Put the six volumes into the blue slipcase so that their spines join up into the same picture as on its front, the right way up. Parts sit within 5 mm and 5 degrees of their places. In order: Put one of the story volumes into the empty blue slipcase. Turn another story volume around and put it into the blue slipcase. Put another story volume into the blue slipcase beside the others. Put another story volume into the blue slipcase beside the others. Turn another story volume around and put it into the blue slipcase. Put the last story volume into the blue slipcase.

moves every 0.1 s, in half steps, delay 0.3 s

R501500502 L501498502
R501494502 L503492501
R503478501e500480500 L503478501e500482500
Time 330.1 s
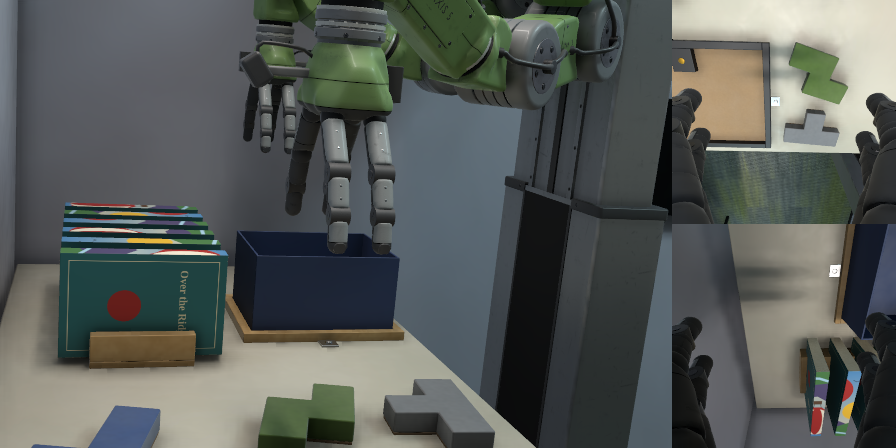C511 R475533588500600500527500404126t518426647i518574647m482574647r482426647e545497605 L500533430500600500473500596126t518574647i518426647m482426647r482574647e546496487

R503464501e500466500 L503464501e500468500
R503460501e500460500 L501460502e500460500
R502466504e500466500 L502466504e501464502
R501480502e500482500 L502480504e501480502
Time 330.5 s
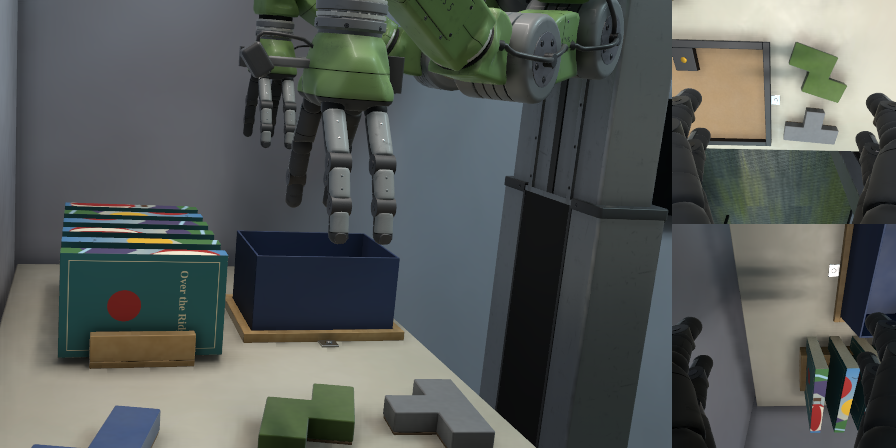C511 R475529588500600500527500404126t518426647i518574647m482574647r482426647e544495605 L500530430500600500473500596126t518574647i518426647m482426647r482574647e546494487

Re500492500
R503500501
hold
L503498501
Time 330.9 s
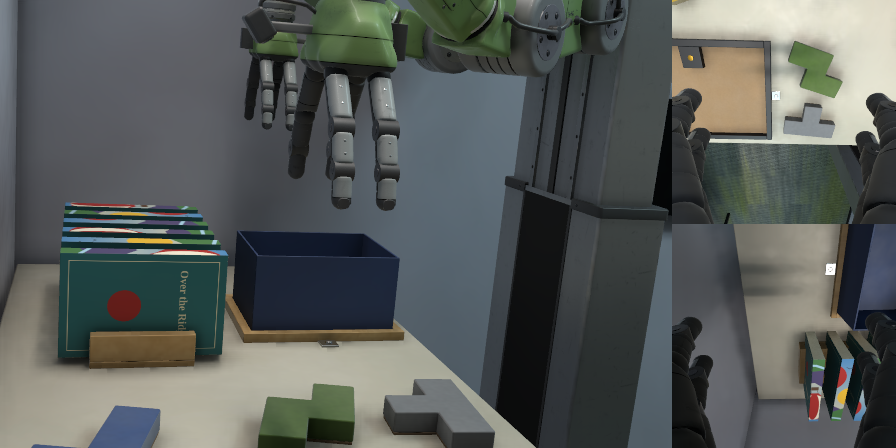C511 R475524588500600500527500404126t518426647i518574647m482574647r482426647e544489605 L500524431500600500473500596126t518574647i518426647m482426647r482574647e546487487

Lt500499500i500501500m500501500r500499500
R504500503 L499498507500506500500t500493500i500507500m500507500r500493500
R504504503 L492500515500516500500t500488500i500512500m500512500r500488500
R505508502 L480504531500536500500t500489500i500511500m500511500r500489500
R508510503 L467510546500556500500t500491500i500511500m500511500r500489500
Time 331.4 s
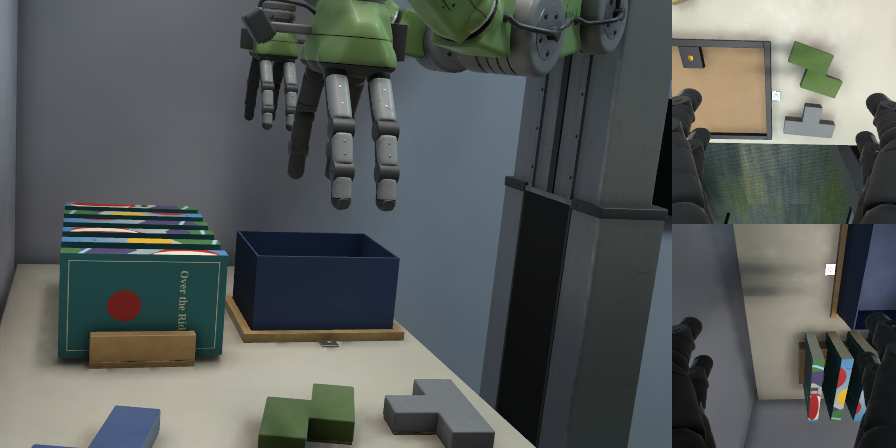C511 R475524588500600500527500404126t518426647i518574647m482574647r482426647e545488605 L500524430500600500473500596126t518574647i518426647m482426647r482574647e546487487

R516514505 L456516559500574500500t500494500i500511500m500511500r500489500
R523518506500498500500 L450522568500586500500t500496500i500511500m500511500r500489500
R528518506 L445526573501592502500t500495500i500511500m500511500r500489500
R532518506 L446528575501592502500t500493500i500511500m500511500r500489500
